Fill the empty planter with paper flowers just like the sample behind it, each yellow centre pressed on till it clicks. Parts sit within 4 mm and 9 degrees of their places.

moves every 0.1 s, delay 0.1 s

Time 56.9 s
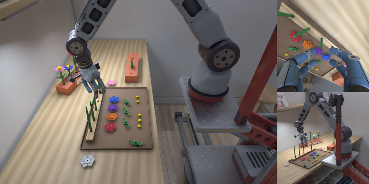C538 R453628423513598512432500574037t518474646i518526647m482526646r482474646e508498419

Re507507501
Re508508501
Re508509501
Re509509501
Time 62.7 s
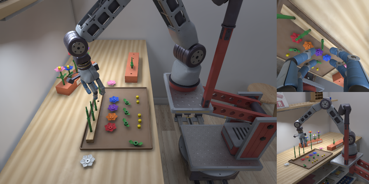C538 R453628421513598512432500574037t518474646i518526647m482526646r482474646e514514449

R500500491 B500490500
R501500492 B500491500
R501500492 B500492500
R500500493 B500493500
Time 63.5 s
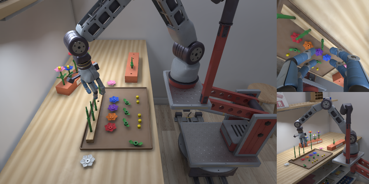C538 R452628422513598512432500574037t518474646i518526647m482526646r482474646e513516453

hold
hold
hold
R502508501t500503500i500497500m500498500r500502500
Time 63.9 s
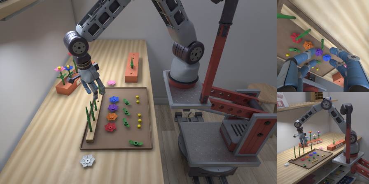C538 R453628422513598512432500574037t518474646i518526647m482526646r482474646e513516453

R503515502t500505500i500495500m500496500r500504500
R503520502m500496500
R502519501499500501500t500504500i500495500m500496500r500504500
R501516501t500504500i500495500m500496500r500504500
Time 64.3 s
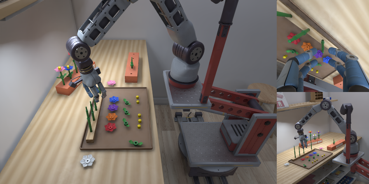C538 R454635422513598512432500574028t518478646i518522647m482523646r482477646e511517452

R501510501t500504500i500495500m500496500
R500505500t500504500i500495500m500496500r500504500
Rt500504500i500495500m500496500r500504500
Rt500504500i500495500m500496500
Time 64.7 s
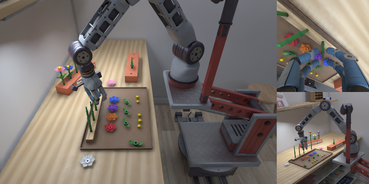C538 R454639422513599512432500574017t518483646i518517647m482518646r482481646e510519452

Rt500504500i500495500m500496500r500504500
Rt500504500i500495500m500496500r500504500
Rt500504500i500495500m500496500
Rt500504500i500495500m500496500r500504500
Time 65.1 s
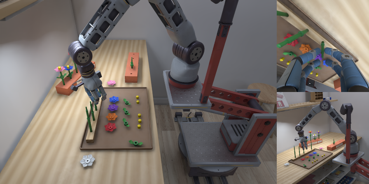C538 R454638422513599512432500574007t518488646i518511647m482514646r482486646e510518452

Rt500499500i500499499m500496500r500504500
R500496500t500499500i500500499m500496500
R500491500m500496500r500504500
R500485500m500496500r500504500
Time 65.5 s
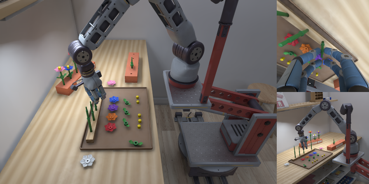C538 R454637422513599512432500574007t518488647i518510647m482509646r482490646e510518452

R500481500m500495500r500504500
R500480502r500504500
R501482505500499500500t500503499i500496499m500497499r500503499
R504485514t500504499m500497498
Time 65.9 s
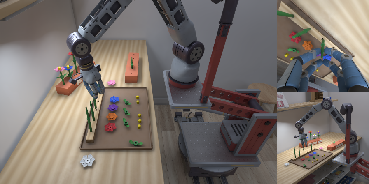C538 R454629423512599511432500573007t518488647i518511646m482506647r482493647e513515454

R507486524500498500500
R510488535500496500500
R512489543500493500500
R513491548501491499500
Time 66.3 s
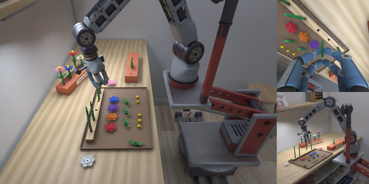C538 R457624435512599512429500570005t518489647i518510647m482506646r482493646e519510460

R514492550501490499500
R515493551500490500500
R515493551500490500500
R514495551501490500500
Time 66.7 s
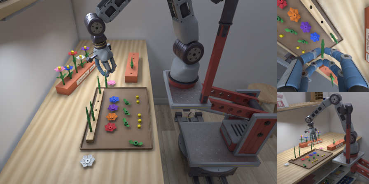C538 R464620457510599513419500559005t518489647i518510647m482506646r482493646e528504471

R514495551501490500500
R515495551501490500500
R515496551500490500500
R515497551500490500500
